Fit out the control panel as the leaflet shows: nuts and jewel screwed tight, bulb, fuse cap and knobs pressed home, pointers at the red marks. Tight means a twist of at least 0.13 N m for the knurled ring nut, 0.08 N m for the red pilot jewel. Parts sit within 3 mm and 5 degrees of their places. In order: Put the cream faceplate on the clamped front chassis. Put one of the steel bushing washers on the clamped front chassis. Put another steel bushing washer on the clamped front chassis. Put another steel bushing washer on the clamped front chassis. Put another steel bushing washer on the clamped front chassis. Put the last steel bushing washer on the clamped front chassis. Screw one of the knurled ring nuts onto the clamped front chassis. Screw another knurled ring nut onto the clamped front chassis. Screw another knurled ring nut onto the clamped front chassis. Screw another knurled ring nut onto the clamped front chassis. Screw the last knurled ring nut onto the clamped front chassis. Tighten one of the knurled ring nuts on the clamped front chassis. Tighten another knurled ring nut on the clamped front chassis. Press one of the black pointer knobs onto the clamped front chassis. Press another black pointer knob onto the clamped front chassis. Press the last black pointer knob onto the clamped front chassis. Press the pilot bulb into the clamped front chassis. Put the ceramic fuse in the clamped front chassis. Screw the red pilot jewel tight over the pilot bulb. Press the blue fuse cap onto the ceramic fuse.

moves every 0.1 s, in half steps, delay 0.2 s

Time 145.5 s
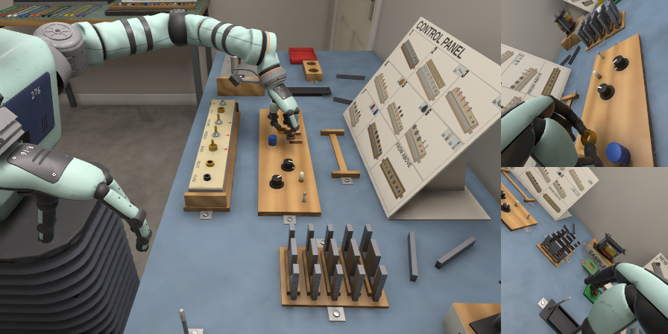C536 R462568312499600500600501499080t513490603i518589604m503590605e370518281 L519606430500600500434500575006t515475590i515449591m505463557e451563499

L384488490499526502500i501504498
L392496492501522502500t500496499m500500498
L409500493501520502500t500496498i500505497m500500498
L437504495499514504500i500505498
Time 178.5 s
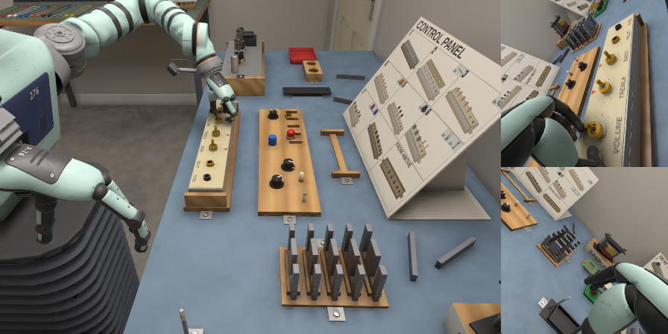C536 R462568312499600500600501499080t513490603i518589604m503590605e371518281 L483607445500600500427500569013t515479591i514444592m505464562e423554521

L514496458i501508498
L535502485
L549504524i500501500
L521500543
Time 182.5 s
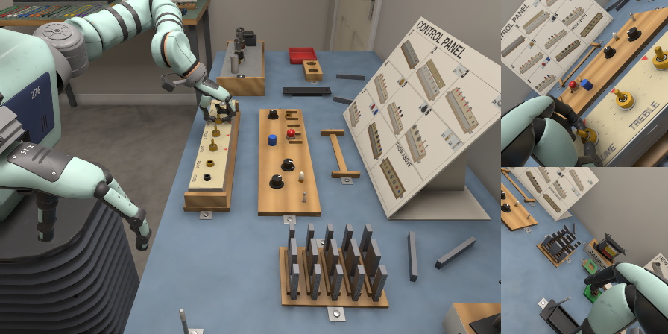C536 R462568312499600500600501499080t513490603i518589604m503590605e370518281 L481607442500600500400500503005t515473590i516449592m505463559e434554514

L499496498502508501500
L499496498500516500500
L499496498500526500500m500500498
L499496498500532500500
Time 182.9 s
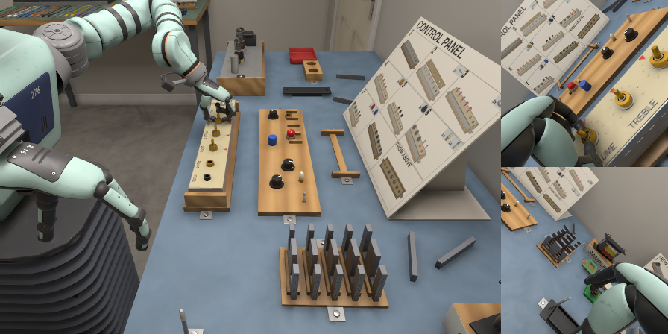C536 R462568312499600500600501499080t513490603i518589604m503590605e371518281 L481607442500600500400500507005t515473590i515449592m505463555e434554514

L497496495500536500500
L497496495500536500500t501484491m500499498
L497496495500536500500
L495496495500536500500
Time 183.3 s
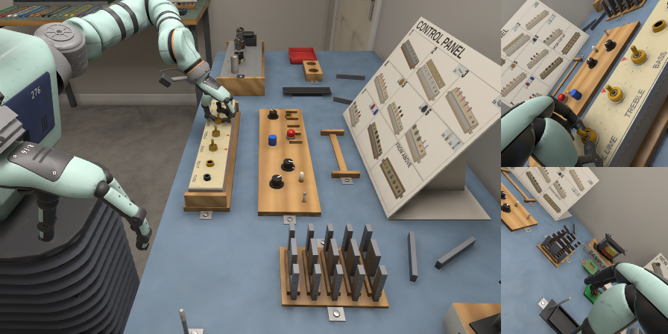C536 R462568312499600500600501499080t513490603i518589604m503590605e371518281 L482607442500600500405500531005t515473590i515449592m506463554e430554517

L495496495500536500500
L495496495500538500500
L495496496500538500500
L493496496500536500500
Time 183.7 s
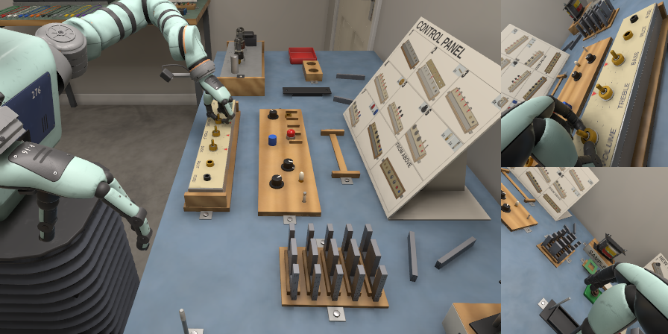C536 R462568312499600500600501499080t513490603i518589604m503590605e370518281 L482607442500600500417500556005t515473590i515449592m505462552e427554519

L493496496500536500500
L493496496498536499500
L491496495498536499500
L491496495500534500500
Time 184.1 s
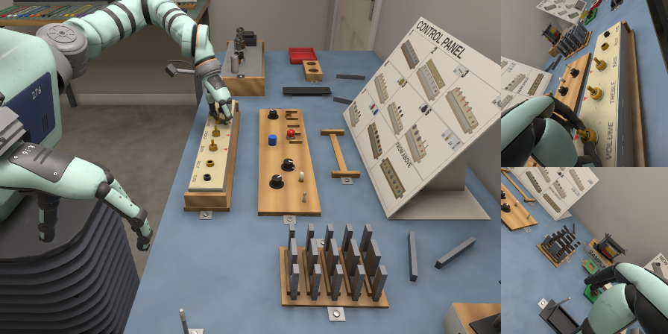C536 R462568312499600500600501499080t513490603i518589604m503590605e370518281 L482607442500600500436500577005t514473590i515449592m505462552e426555520

L491496495500526500500
L490496497500516500500
L490496497502510501500
L490496497502508501500
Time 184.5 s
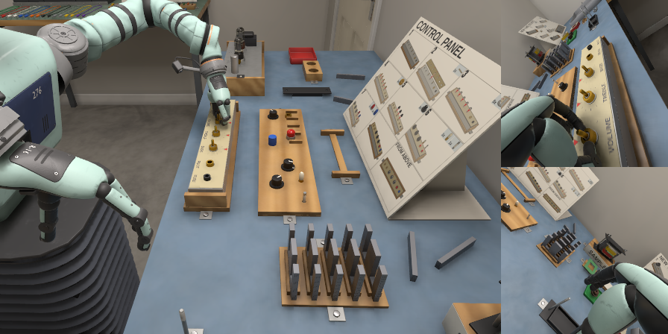C536 R462568312499600500600501499080t513490603i518589604m503590605e370518281 L482607441500600499454501589005t514473590i515449592m505462552e426556520

L490496497500506500500
Li504517488
hold
hold
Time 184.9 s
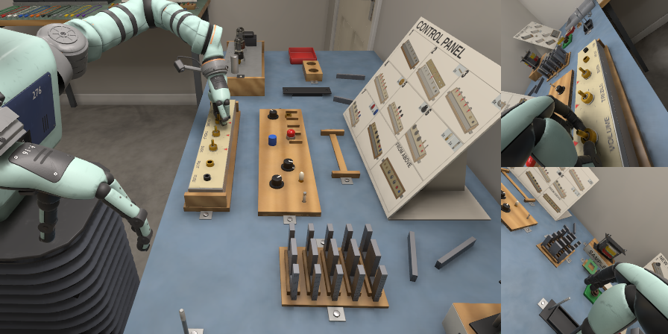C536 R462568312499600500600501499080t513490603i518589604m503590605e370518281 L482607441500600500458500591005t514473590i515449592m505462552e427557519

L492496500t501492496i502510495
L494496500500496500500t500499500i500501500
L494496500500470500500t500501500i500499500
L493498502502442501500t500502500i500498500
L495498503502430501500t500503500i500498500
L498498501500428500500t500503500i500498500
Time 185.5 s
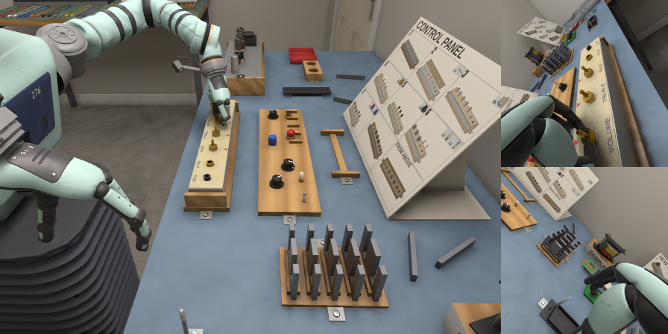C536 R462568312499600500600501499080t513490603i518589604m503590605e370518281 L482607441500600500449500586006t514473591i515447593m505462552e426556520

L498500501501428498500t500505501i499495499m500501504
L498498501501428498500t500504500i499495499m500501505
L498496501501428498500i499495499m500500505e538492477
L498496501501432498500i500498499m500500505
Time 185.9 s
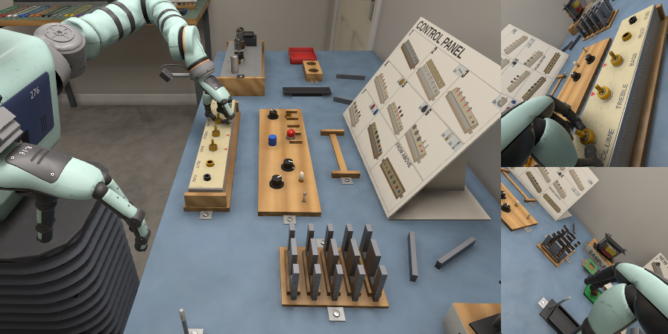C536 R461568312499600500600501499080t513490603i518589604m503590605e371518281 L481607442499600500412499547011t514477591i515445592m506462553e427554519

L498496499501458498500i500501500m500500505
Lm500501504
L496496501
hold
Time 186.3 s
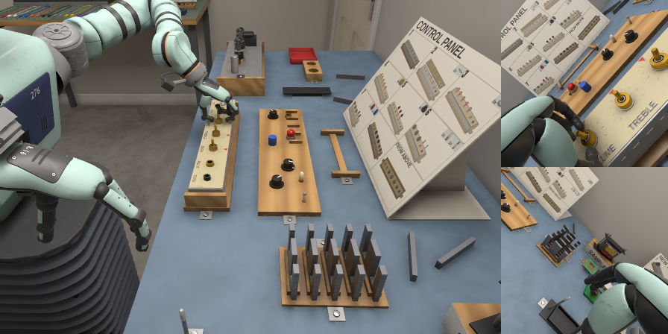C536 R462568312499600500600501499080t513490603i518589604m503590605e371518281 L481607442501600499400501504015t514479591i514440591m506463560e434553514

hold
hold
Lt501495500i501505500
hold
L499498502499498502500i500505500
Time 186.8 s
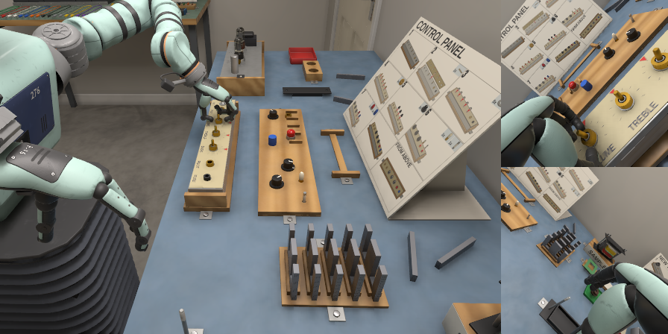C536 R462568312500600500600500499080t513490603i518589604m503590605e371518281 L481607442501600500400501503015t514480591i514442591m506464562e434553514

Li500505500
Lt499501500i500505500
L498498499501502498500t499503500i500505500
L498498499501508498500t500499499i501502499
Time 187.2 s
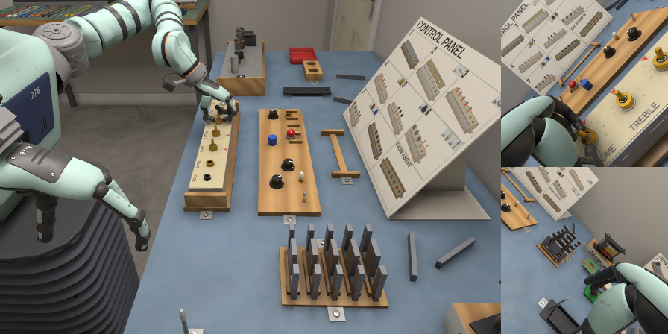C536 R462568312500600500600500499080t513490603i518589604m503590605e371518281 L481607442500600500400500502007t515476591i515448592m506464562e435553514

L498496499500516500500t501492496i502507495m500500498
L496496499500526500500t502485493i503512491m500500497
L496496499500534500500t502484492i503515490
L496496499500536500500m500500497
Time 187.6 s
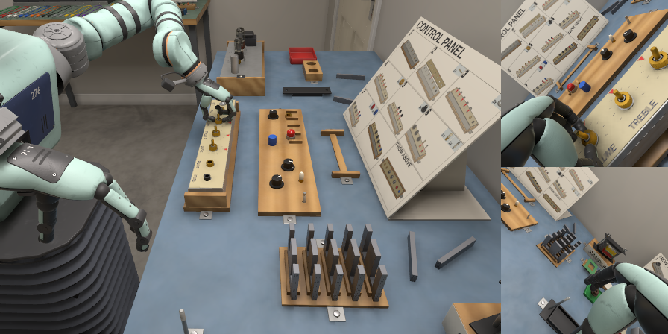C536 R462568312499600500600501499080t513490603i518589604m503590605e371518281 L482607442500600500400500509006t514476590i515450591m506464562e433553515

L496496499500536500500t502484492i504517490m500500497
L497498497500536500500
L495498496500536500500m500500497
L494498498500536500500
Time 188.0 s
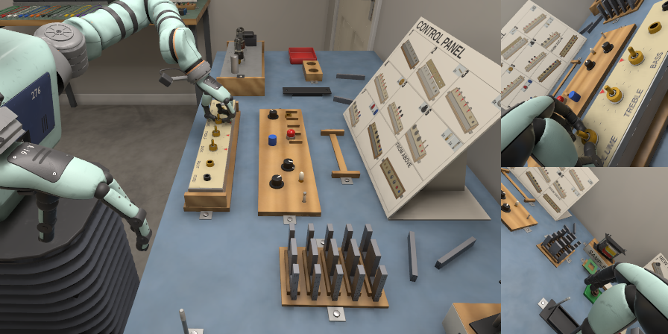C536 R462568312499600500600501499080t513490603i518589604m503590605e370518281 L482607442500600500406500535005t515474590i515449591m506464558e429553518

L495498496500536500500
L493498496500536500500m500499498
L493498496500536500500
L493498496500526500500
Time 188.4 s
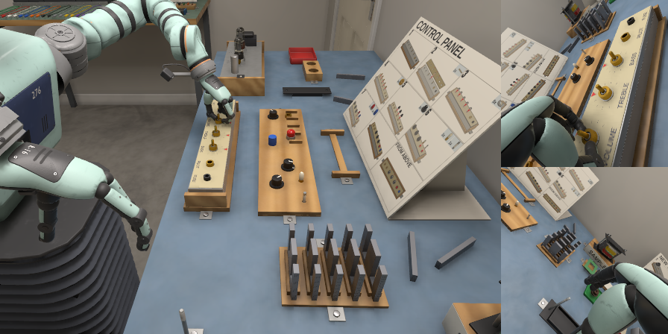C536 R462568312499600500600501499080t513490603i518589604m503590605e370518281 L482607442500600500419500559005t516474590i515449592m506464555e426553519

L491498495500516500500
L491498495501510502500
L491498495501510502500
hold
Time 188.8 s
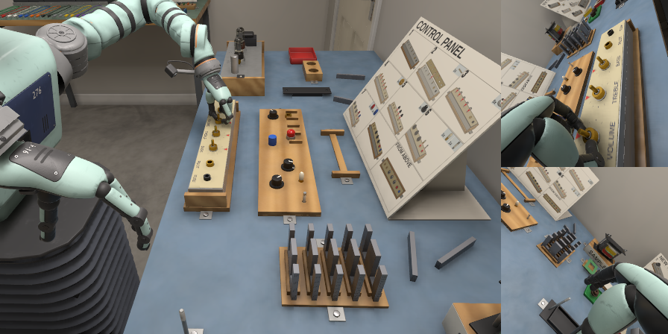C536 R462568312499600500600501499080t513490603i518589604m503590605e370518281 L482607442501600500432501573005t517473590i515449592m506463553e425554520

L489498495500502500500t498486492m500500499
hold
hold
Lt498489495i503514492
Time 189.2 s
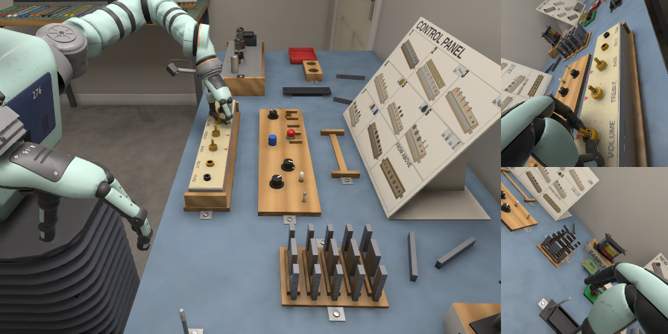C536 R462568312499600500600501499080t513490603i518589604m503590605e370518281 L482607442500600500435500576005t517473590i515449592m506463553e425554520

L489496495t500496499i501505498
L489494495t501501500i500499500
L491490495t501502500
L496476499500498500500t501503499i500499499
L505466504500492500500t500503500i500499499
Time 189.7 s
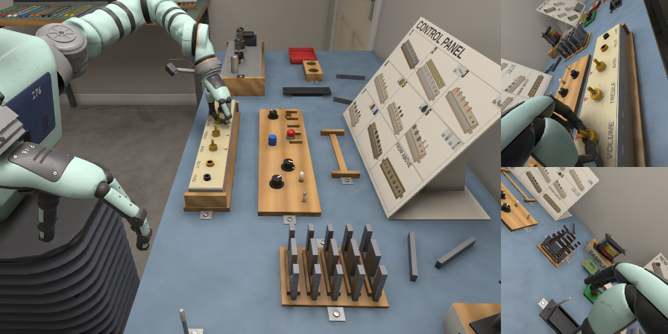C536 R462568312499600500600501499080t513490603i518589604m503590605e370518281 L482606442500600500435500576006t516473591i514447593m506463552e425554520

L529466516500476500500t499506500i499494499m500501503
L552470529500456500500t498506501i499493499m500501506
L574482540500436500500m500502506
L588492548500422500500t498502500m500500505
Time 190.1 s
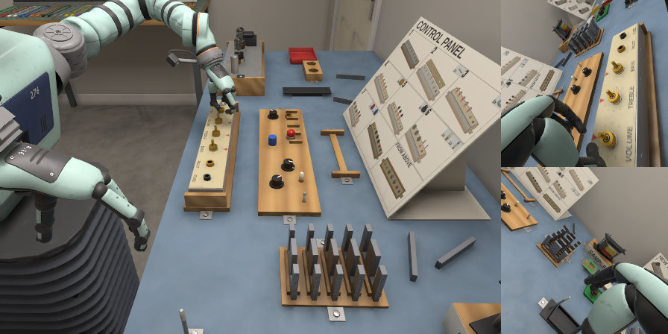C536 R461568312500600500600500499080t513490603i518589604m503590605e371518281 L486600444500600500425500566012t517478590i514444592m506463554e425552519

L597496555502414499500i500499500m500499504
L602498558502410499500m500499503
L599506555501412498500e561500453
L588518550503420497500e560504449
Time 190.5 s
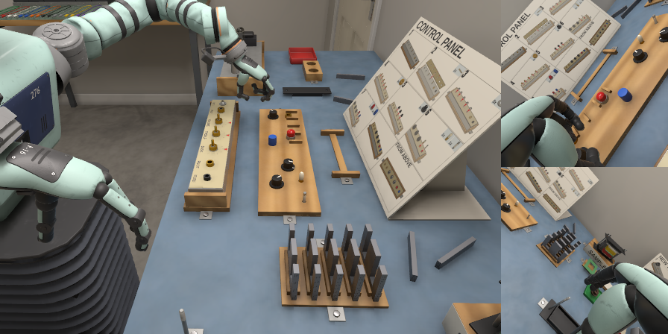C536 R462568312500600500600500499080t513490603i518589604m503590605e371518281 L506599455499600500401499512017t514481590i514440591m506464560e432552515

L568538538503438497500m500500501
L548556528503454497500
L525556515503474497500
L507544506
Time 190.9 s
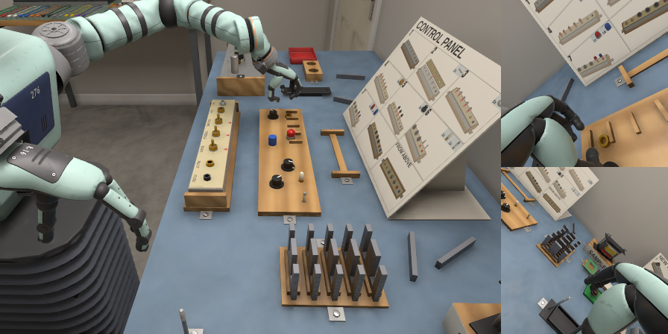C536 R462568312499600500600501499080t513490603i518589604m503590605e370517281 L524605465499600499409498459017t514481590i514440591m506463562e444554505

L499522502
hold
hold
hold
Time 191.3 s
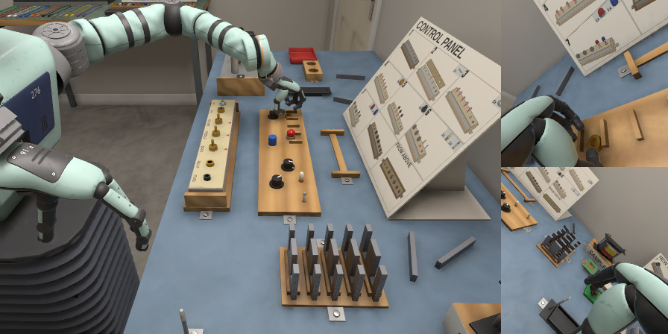C536 R462568312500600500600500499080t513490603i518589604m503590605e370517281 L527614466500600500412500453017t514481590i514440591m506463562e448558502

L498498499
Le502526501
Le501550502
Le500560500
Le501562496
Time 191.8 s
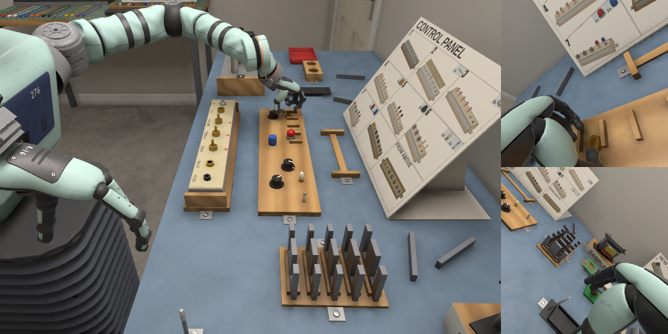C536 R462568312499600500600501499080t513490603i518589604m503590605e370518281 L527614466500600500412500453017t514481590i514440591m506463562e448561503

Le500564492
Le501568488
Le501568482
Le502560480
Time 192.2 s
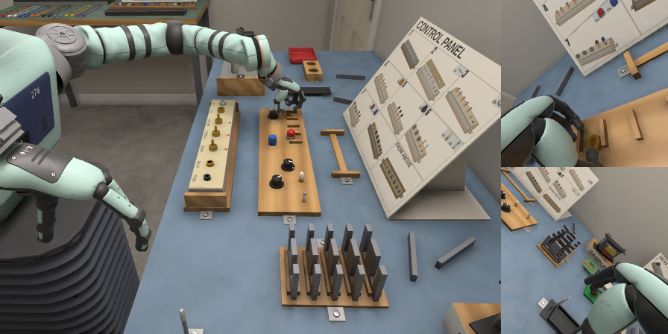C536 R462568312499600500600501499080t513490603i518589604m503590605e370518281 L527614466500600500412500453017t514481590i514440591m506463562e447574503

hold
hold
hold
L496506499t500495500i500505500
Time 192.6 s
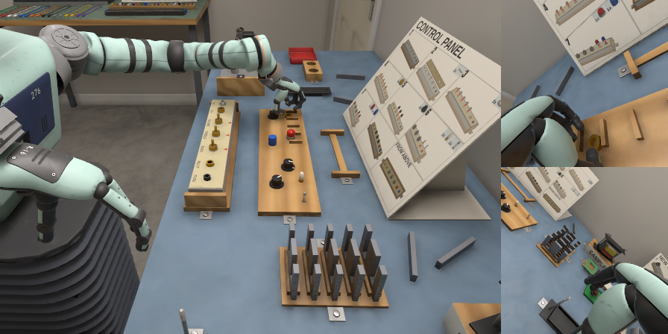C536 R462568312499600500600501499080t513490603i518589604m503590605e370518281 L527614466500600500412500453017t514481590i514440591m506463562e447585500

L497516497500498500500
L499516498
L498510499i500505500
L498502501t500499500
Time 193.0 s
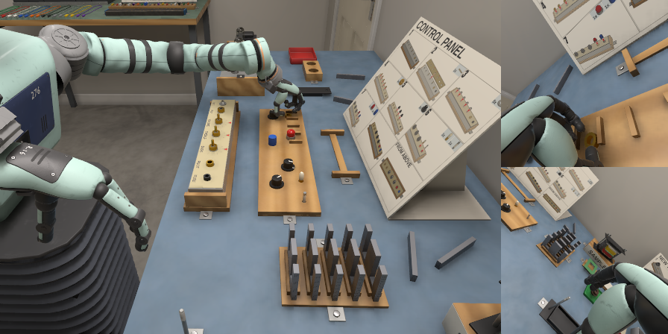C536 R462568312500600500600500499080t513490603i518589604m503590605e370518281 L526616466500600500412500452012t514478590i514443591m506463562e447586500

Lt500499500i500505500
Lt500498500i500504500
Lt500499500i500500501
Lt500499499i500501499m500500499
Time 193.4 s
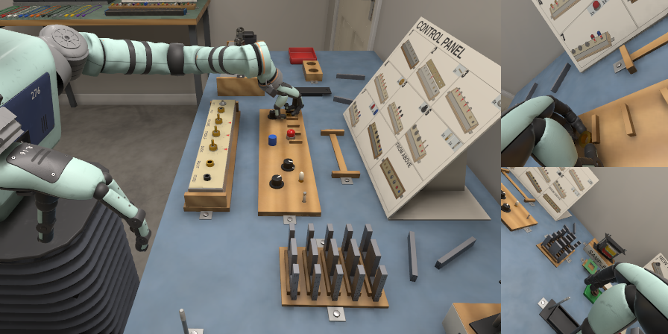C536 R462568312500600500600500499080t513490603i518589604m503590605e370518281 L527617466500600500412500452008t514476591i515448591m506463562e447586500

L498496499t501496498i501503498m500500497
L498480501i501504498
L491460502500504500500t501495498i501505498m500500497
L471444500500520500500m500500497
L448436502500538500500i501505498
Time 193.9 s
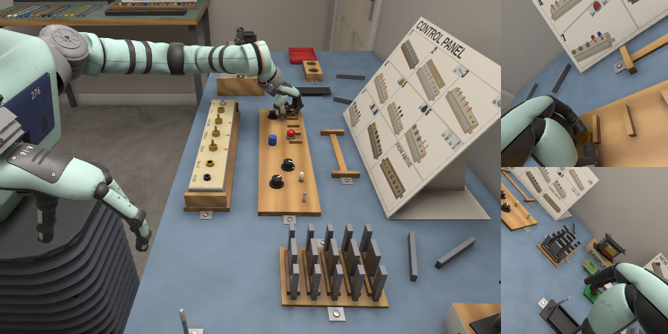C536 R462568312499600500600501499080t513490603i518589604m503590605e370518281 L527616466500600500412500452006t515475590i515449591m506463560e447586500

L418450504500560500500m500500497
L397470504499576502500e415494573
L386484505499584502500e403498570
L382494504499588502500m500500498e397494562
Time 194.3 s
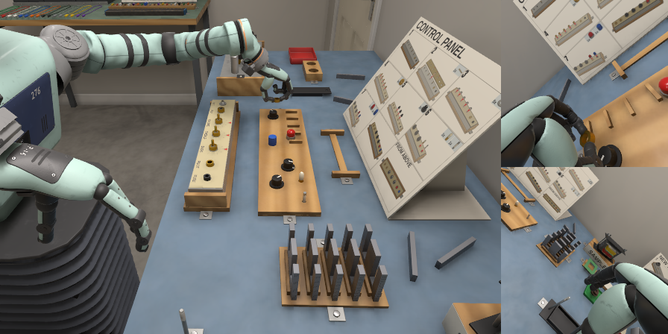C536 R462568312499600500600501499080t513490603i518589604m503590605e370518281 L515605466501600501402501479006t515474590i516449591m506463557e439581510

L393498503499580504500e407490548
L410496503499568504500e427494531
L437502501499548502500m500499498
L466506501498526501500
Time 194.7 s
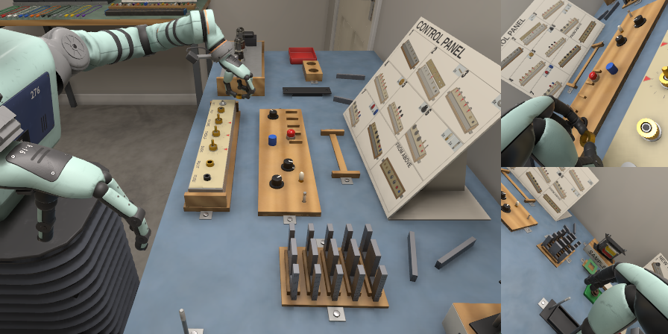C536 R461568312500600500600500499080t513490603i518589604m503590605e371518281 L491603467501600501409501541005t515474590i516450591m506463554e417579524

L485504500
L494500500499502502500
hold
hold
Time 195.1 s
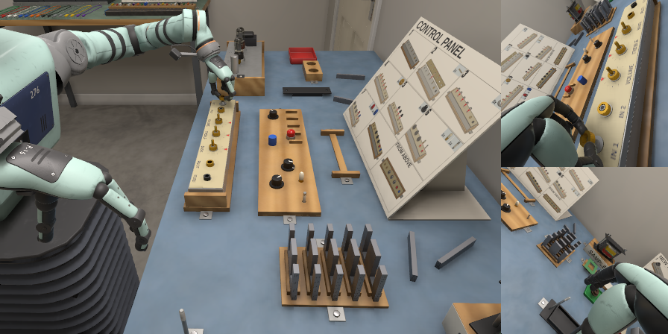C536 R462568312499600500600501499080t513490603i518589604m503590605e371518281 L482604467501600500421501561006t515474590i516450591m506462553e409580526

L498500499504500493500
L498504499506500487500
L498506499503500490500
L498504499
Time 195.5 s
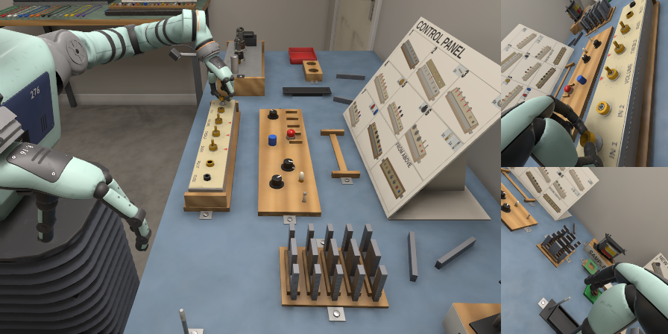C536 R462568312499600500600501499080t513490603i518589604m503590605e371517281 L482604467503600501421501561006t515474590i516449591m506462553e409581526

L498502499
L498502499
hold
hold
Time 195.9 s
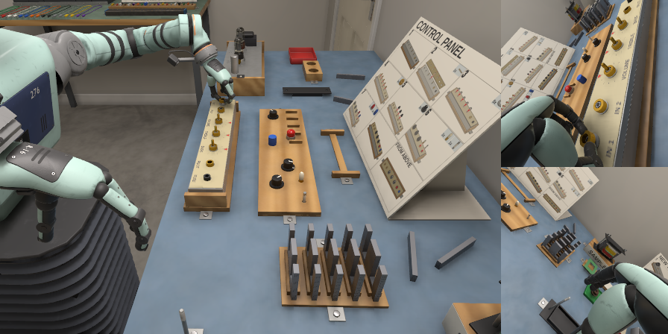C536 R462568312499600500600501499080t513490603i518589604m503590605e371517281 L482606467507600502421504561006t515474590i516449591m506462553e407583526

L496498501498500508500t500498499i500503499
L497498503496500515500t501500500i500501500
L506498514t500501500i500499500
L512500524t500502500
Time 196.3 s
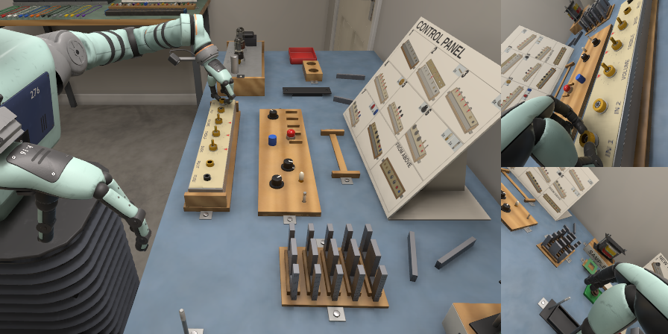C536 R462568312499600500600501499080t513490603i518589604m503590605e371517281 L482606467503600501421502561006t515474590i515449591m506462553e408582526

L501500525500500500500t499503501i500498500
L484496514t499503500i499496500m500501503
L463496485i499496500m500501506
L456498458m500501507
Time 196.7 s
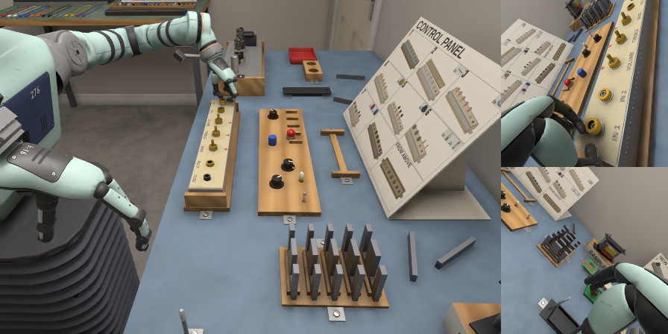C536 R462568312499600500600501499080t513490603i518589604m503590605e371517281 L483607472500600500421500561010t515477590i515447592m506462553e408581526

L484498448
L519494462i501508498e548514485
L545496502i500502499m500500502
L550500537
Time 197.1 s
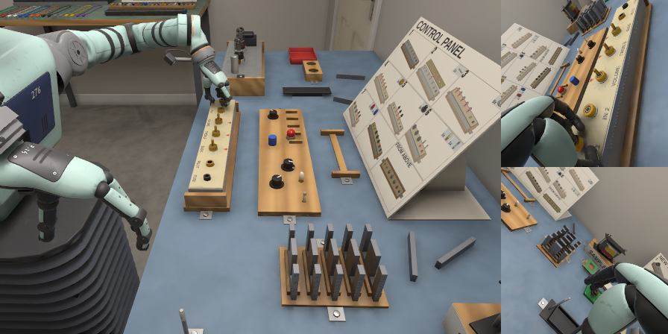C536 R461568312500600500600500499080t513490603i518589604m503590605e370517281 L479606464500600501421500561013t514478590i514443592m506464560e407579527

L513500548t497498500i500499500
L478502540t493495499
L454500501t496497499m500500501
L448496462t499499500
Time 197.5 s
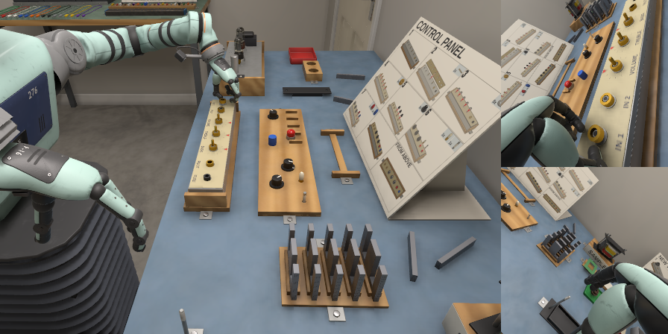C536 R461568312500600500600500499080t513490603i518589604m503590605e371518281 L484606471500600500421500561013t516479591i514443591m506464561e410581526

L481494451t499500500
L521494464i501507498e551514483
L547496503i500502500
L548500537
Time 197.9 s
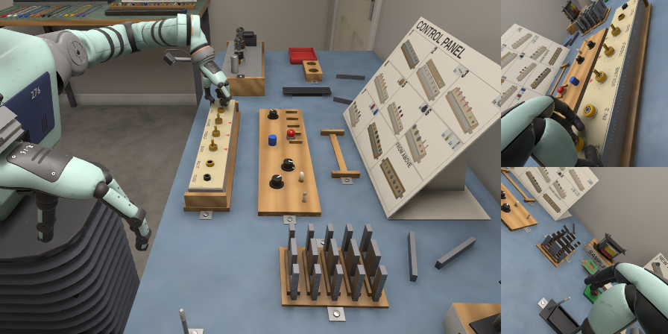C536 R461568312500600500600500499080t513490603i518589604m503590605e370518281 L479606464500600501421500561012t514478590i514442592m506464562e407578527

L513500548
L478502540t493495498
L452500499t497497499
L448496462t499499500
